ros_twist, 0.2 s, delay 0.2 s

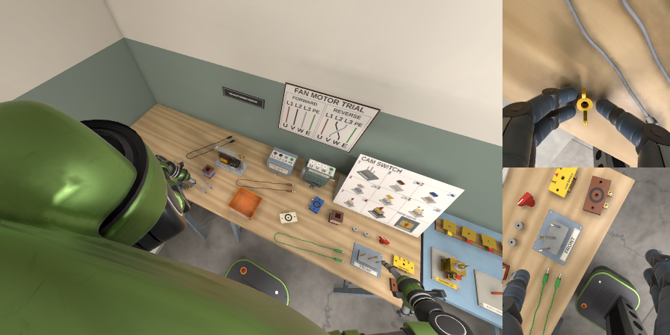R 339 -400 197, 22 -14 -97, -80 -59 -10, 126, tips 0 -75 146, 12 74 147, -12 74 147. L 334 591 16, 0 0 -100, 55 -84 0, 21, tips 0 20 145, 12 -18 146, -12 -19 146. Camera 92 36 983, 46 26 -85, 50 -87 0

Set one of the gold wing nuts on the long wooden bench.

right_twist: {linear: {x: 0.000, y: 0.000, z: 0.000}, angular: {x: 0.00, y: 0.00, z: 0.00}}
right_gripper: {position: 0.126}
right_thumb: {thumb_x: 0.000, thumb_y: 0.000, thumb_z: 0.000}
right_index: {index_x: 0.000, index_y: 0.000, index_z: 0.000}
right_middle: {middle_x: 0.000, middle_y: 0.000, middle_z: 0.000}
left_twist: {linear: {x: 0.002, y: 0.000, z: 0.077}, angular: {x: 0.00, y: 0.00, z: 0.00}}
left_gripper: {position: 0.045}
left_thumb: {thumb_x: 0.000, thumb_y: 0.045, thumb_z: -0.004}
left_index: {index_x: 0.000, index_y: -0.030, index_z: -0.003}
left_middle: {middle_x: 0.000, middle_y: -0.031, middle_z: -0.003}
